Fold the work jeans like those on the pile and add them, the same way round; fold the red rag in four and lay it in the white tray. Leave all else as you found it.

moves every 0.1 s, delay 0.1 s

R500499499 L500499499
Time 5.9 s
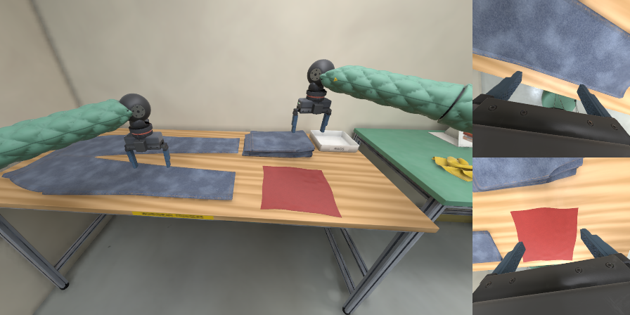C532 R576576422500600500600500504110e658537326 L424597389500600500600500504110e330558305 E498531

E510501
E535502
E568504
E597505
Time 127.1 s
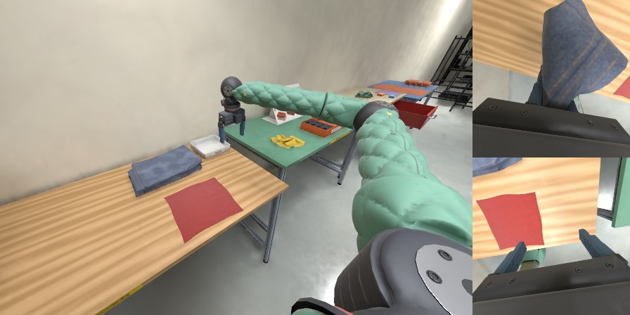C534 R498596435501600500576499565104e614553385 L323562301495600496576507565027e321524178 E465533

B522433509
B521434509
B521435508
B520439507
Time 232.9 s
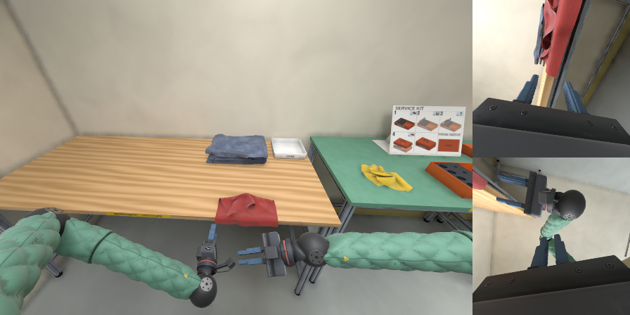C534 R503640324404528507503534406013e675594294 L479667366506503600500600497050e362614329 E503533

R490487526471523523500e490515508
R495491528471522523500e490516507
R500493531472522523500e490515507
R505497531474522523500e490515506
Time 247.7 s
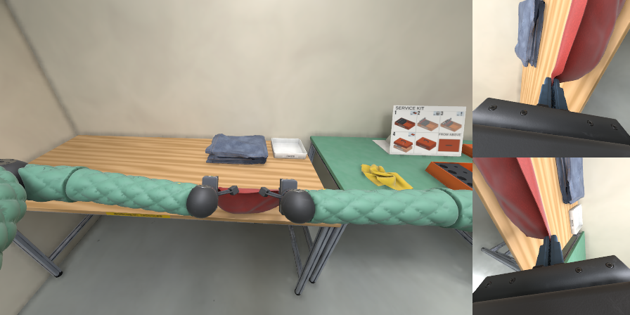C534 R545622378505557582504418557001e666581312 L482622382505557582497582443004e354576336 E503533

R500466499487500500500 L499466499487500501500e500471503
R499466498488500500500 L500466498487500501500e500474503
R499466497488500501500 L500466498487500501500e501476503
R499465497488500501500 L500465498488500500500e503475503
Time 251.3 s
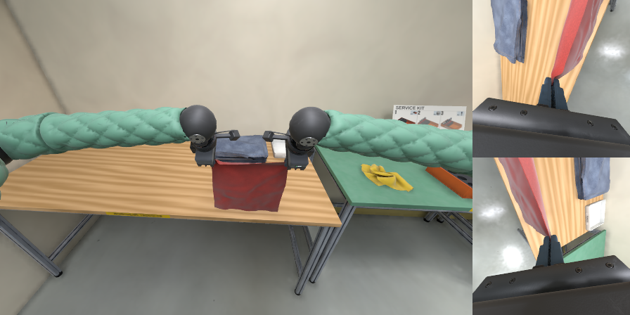C534 R545590375503585553505447585001e664557316 L481590379504585553495553415004e355551337 E503533

hold
hold
hold
hold
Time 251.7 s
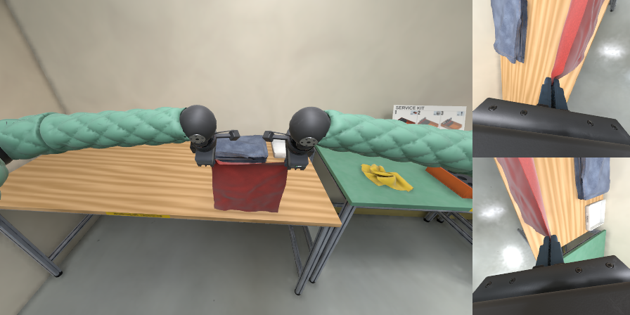C534 R545590375503585553505447585001e664557316 L481590379504585553495553415004e355551337 E503533

hold
R500502500 L500502500499499500500
R500506502499501500500e498504503 L500506502
R500511506498501500500e499504503 L500511505498500500500
R500514509497500500500 L500513508498500501500
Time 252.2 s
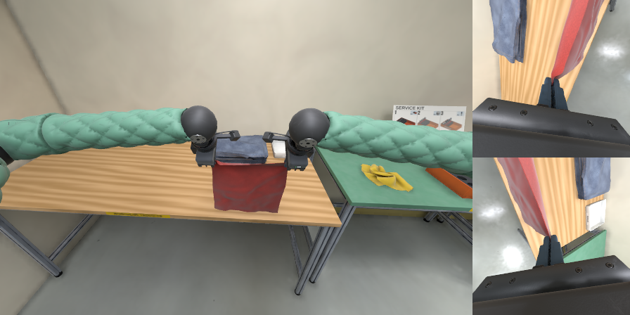C534 R545591376504585553505447585001e664558316 L481591380503585552495552415004e355552338 E503533

R500516512497500500500 L500516511497500501500
R501517516497500500500 L501517515497500500500
R501517520496500500500 L501517520497500500500
R501516522496500500500 L501516523497500500500
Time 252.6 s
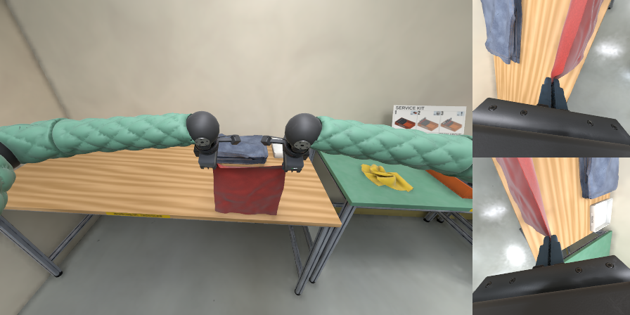C534 R545598381504587549505451587001e663560317 L482598385503587549495549413004e356555339 E503533

R501515524496500500500 L501514524497500500500e508508506
R502515524497500501500 L501514524497500500500e508506507
R502516523497500501500 L501515523497500500500
R502516523 L501517523
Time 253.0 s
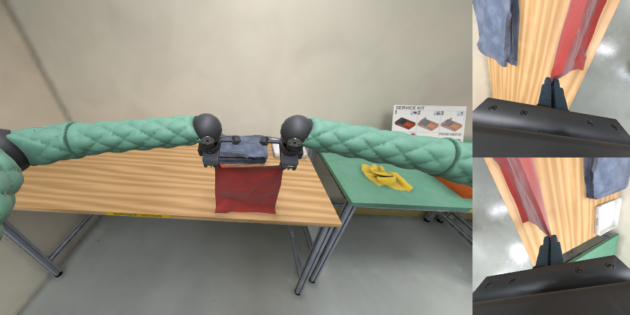C534 R546605391503590544506456590001e661564320 L482605395503590544495545411004e359558340 E503533

R501517523499500500500 L501518522498500500500
R501517522499500500500 L501517522
R501518521498500500500 L501518521499500500500
R502518521e490507509 L501518521
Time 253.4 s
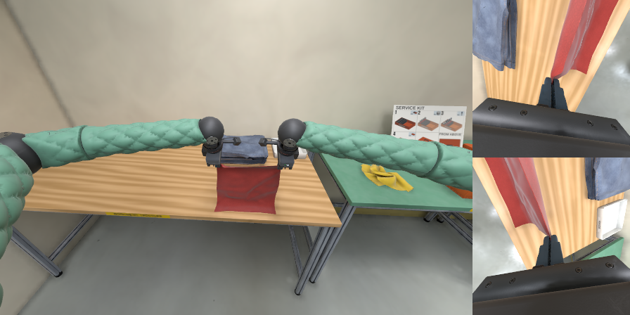C534 R547613401503591541506458591001e658568322 L483613405502591541495541409004e362562343 E503533

R501519521 L501518521
R501519520502500500500 L500519521501500500500
R501519520 L500520519502500500500
R502518519502500500500 L501519518
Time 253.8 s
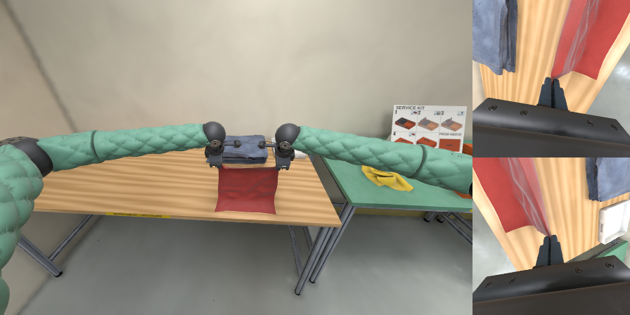C534 R547621410503591541506459591001e655570324 L483621414502591541495541409004e365566344 E503533

R501516516 L501515516502500500500e510508506
R501513512502500499500 L501513513
R500509508 L500508509
R500506505501500500500 L500506505501500500500
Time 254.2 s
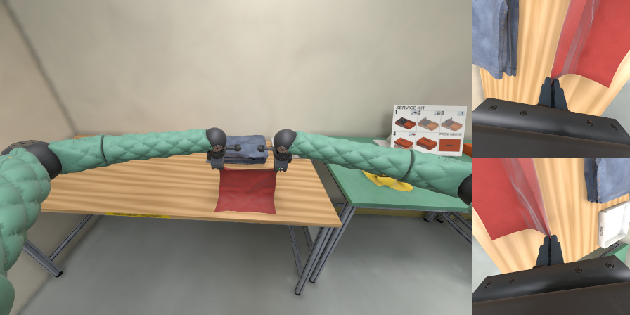C534 R548629417503590543506457590001e653574326 L484629421502590543495543410004e367569346 E503533

R500502503
L500500500
hold
hold
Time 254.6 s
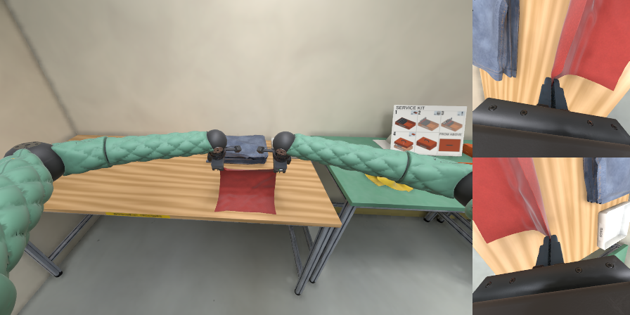C534 R548631419503590543506457590001e653575326 L484631423502590544495544410004e368570346 E503533

hold
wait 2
R499499496501500500500 L499499496501500500500
R498500493502500500500 L499500493502500500500
R498501490504500500500 L498501489504500500500
